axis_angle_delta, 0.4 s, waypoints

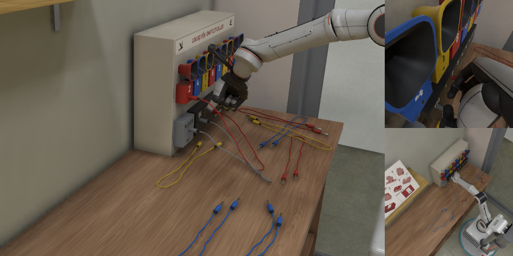R 775 -193 114, 45 22 -86, 17 -97 -16, 5, tips 23 48 154, 25 85 157, 9 64 90, -14 61 81, -31 59 73. Base. Camera 173 1243 684, 39 -84 -37, -90 -43 4

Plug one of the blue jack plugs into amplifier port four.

position: -2.2 -2.3 5.1; rotation: -0.12 -0.02 0.99 16.6; gripper: 1.1; thumb: 0.1 -0.4 0.0; index: -0.1 0.5 0.0; middle: -0.1 -0.2 1.4; ring: -0.1 -0.1 1.0; little: 0.1 -0.2 0.8
base: 0.0 0.0 0.0
